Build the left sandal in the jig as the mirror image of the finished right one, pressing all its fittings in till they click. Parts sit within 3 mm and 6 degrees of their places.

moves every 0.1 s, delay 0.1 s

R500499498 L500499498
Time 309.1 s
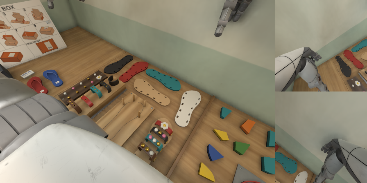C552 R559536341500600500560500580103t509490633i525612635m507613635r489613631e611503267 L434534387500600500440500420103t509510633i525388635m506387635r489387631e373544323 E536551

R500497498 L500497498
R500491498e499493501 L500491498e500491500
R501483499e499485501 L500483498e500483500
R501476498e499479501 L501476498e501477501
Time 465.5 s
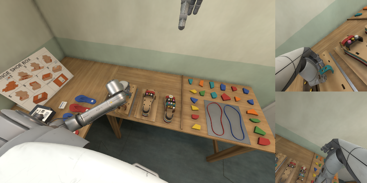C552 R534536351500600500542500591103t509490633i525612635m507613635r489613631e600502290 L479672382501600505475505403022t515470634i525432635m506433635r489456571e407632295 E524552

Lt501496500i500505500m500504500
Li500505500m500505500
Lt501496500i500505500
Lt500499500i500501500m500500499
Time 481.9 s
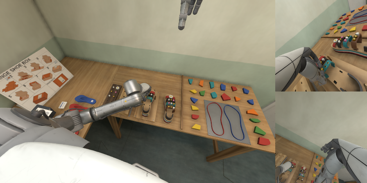C552 R534536351500600500542500591103t509490633i525612635m507613635r489613631e600502290 L514670373504600504436506424005t517464622i519434624m507451568r489453560e419631308 E524552

L497480499m500500506r500503507
L484479503m499500507r500502507
L469482506m499500506
L457490509m500501505r500500503
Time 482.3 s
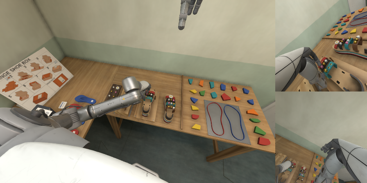C552 R534535351500600500542500591103t509490633i525612635m507613635r489613631e600502290 L509663374504600504436506423015t516471622i518427624m507452576r489457569e412627310 E524552

L450496510m500500502
L448499511m500500501r500500501
L449499511501499500500
L449499511
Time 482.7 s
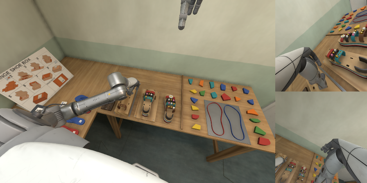C552 R534535351500600500542500591103t509490633i525612635m507613635r489613631e600502290 L489661379504600504436506424015t516471622i518427624m507453580r489457571e396619307 E524552

L449499511500499501500
L449499511
L449499511500499500500
L449500511
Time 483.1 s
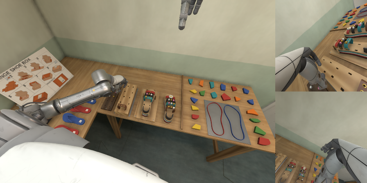C552 R535535351500600500542500591103t509490633i525612635m507613635r489613631e600502290 L467661384504600505437506423015t516471622i518427624m507453580r489457571e382609303 E524552

L450502510
L457512509
L466524507500499501500
L480534504
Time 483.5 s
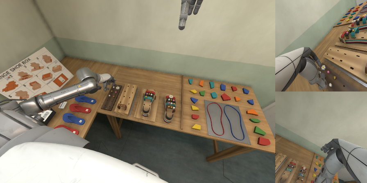C552 R535535351500600500542500591103t509490633i525612635m507613635r489613631e601502290 L448665389505600505437507422015t516471622i518427624m507453580r489457571e375601300 E524552

L491539501
L499534499501500500500
L501526498
L501513498
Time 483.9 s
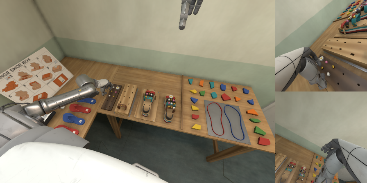C552 R535536351500600500542500591103t509490633i525612635m507613635r489613631e601502290 L444680390504600505438507422015t516471622i518427624m507453580r489457571e378608298 E524552

hold
hold
hold
L501507499t500499500i500502500
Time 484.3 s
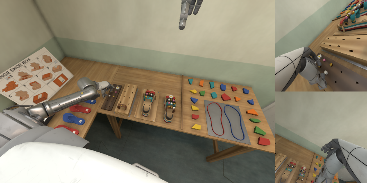C552 R535535351500600500542500591103t509490633i525612635m507613635r489613631e601502290 L444682390504600505438507422015t516471622i518427624m507453580r489457571e379608298 E524552

L501516499t501495500i501505500
L501518499
L501514499500499501500i501505500
L501508499t501496500i500505500
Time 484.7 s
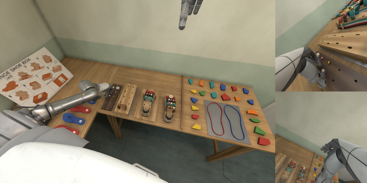C552 R535535351500600500542500591103t509490633i525612635m507613635r489613631e601502290 L444689390504600505438506422009t517467622i519431624m507453580r489457571e382612298 E524552

Lt501496500i500505500
Li500505500
Lt500496500i500505500
Lt501496500i501505500
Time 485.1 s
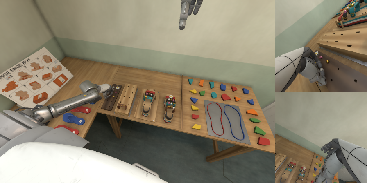C552 R535535351500600500542500591103t509490633i525612635m507613635r489613631e601502290 L444690390503600505438506422002t517463622i519436624m507453580r489457571e382613298 E524552

Lt500501500i500501500
L499501498500500500500t500498499i500503498
Lt500495498i500506497m500500497r500499497
Lt500493498i501507497r500500497
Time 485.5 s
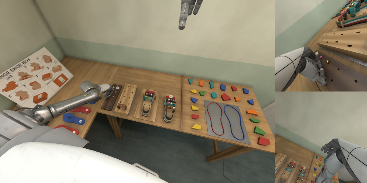C552 R535536351500600500542500591103t509490633i525612635m507613635r489613631e601502290 L444690390504600505438506422001t518462622i519437623m507453580r489457571e382612298 E524552

L500499498t500493498m500500496r500500497
L500495498t500493498m500500497r500500497
L501490498t500493498m500500497r500500497
L501483499t500493498m500500497r500500497
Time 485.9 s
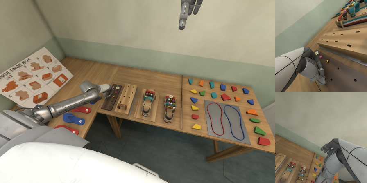C552 R535535351500600500542500591103t509490633i525612635m507613635r489613631e601502290 L444689390504600505438506422000t518461622i519438623m507453575r489456567e381612298 E524552

L500477499t500494498m500500497r500499497
L500466499
L502457498t500494498i501507497m500500497r500499497
L508452497
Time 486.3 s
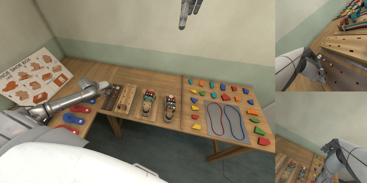C552 R535535351500600500542500591103t509490633i525612635m507613635r489613631e601502290 L444678390504600505438506422000t518461622i519438623m507453572r489455563e377606298 E524552

L517456494t500494498m500500497r500499498
L531468492
L544483489t500494498m500499498r499498499
L552493487
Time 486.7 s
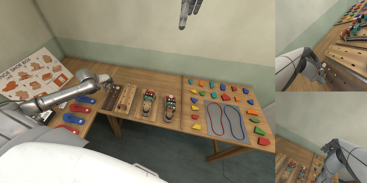C552 R535535351500600500542500591103t509490633i525612635m507613635r489613631e601502290 L454662388503600505438506422000t518461622i519438623m507453569r489454561e378606301 E524552

L554497487
L554499486
L553499486
L554499486500501499500
